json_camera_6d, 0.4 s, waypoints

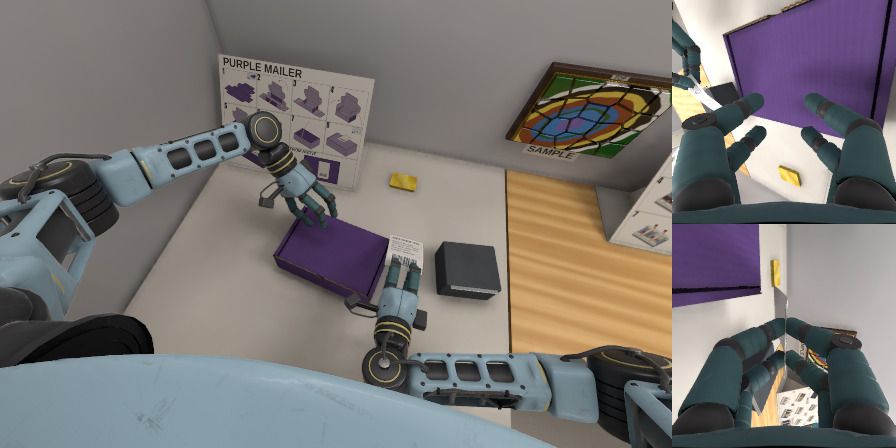R 136 89 594, 28 -62 73, 9 -74 -67, 0, tips 18 -3 130, 19 7 130, -19 6 130, -19 -4 130. L -36 -16 660, 49 71 50, -65 -8 75, 36, tips 19 26 131, 19 -26 131, -19 -26 131, -19 26 131. Base. Head 13 59. Camera 1516, 0 -52 -86
{"right": {"position": [0.136, 0.089, 0.594], "rotation": [-0.955, -0.251, 0.156, 0.086, -0.740, -0.667], "gripper": 0.000, "thumb": [0.018, -0.003, 0.130], "index": [0.019, 0.007, 0.130], "middle": [-0.019, 0.006, 0.130], "ring": [-0.019, -0.004, 0.130]}, "left": {"position": [-0.036, -0.016, 0.660], "rotation": [-0.578, 0.698, -0.424, -0.651, -0.081, 0.754], "gripper": 0.036, "thumb": [0.019, 0.026, 0.131], "index": [0.019, -0.026, 0.131], "middle": [-0.019, -0.026, 0.131], "ring": [-0.019, 0.026, 0.131]}, "base": [0.000, 0.000, 0.000], "head": [0.235, 1.027]}

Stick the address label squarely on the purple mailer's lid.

{"right": {"position": [0.008, 0.064, 0.612], "rotation": [-0.910, -0.358, 0.211, 0.133, -0.731, -0.669], "gripper": 0.000, "thumb": [0.018, 0.022, 0.113], "index": [0.019, -0.030, 0.100], "middle": [-0.019, -0.032, 0.098], "ring": [-0.019, 0.032, 0.100]}, "left": {"position": [-0.036, -0.016, 0.660], "rotation": [-0.578, 0.697, -0.424, -0.651, -0.080, 0.755], "gripper": 0.036, "thumb": [0.019, 0.026, 0.131], "index": [0.019, -0.026, 0.131], "middle": [-0.019, -0.026, 0.131], "ring": [-0.019, 0.026, 0.131]}, "base": [0.000, 0.000, 0.000], "head": [0.235, 1.026]}
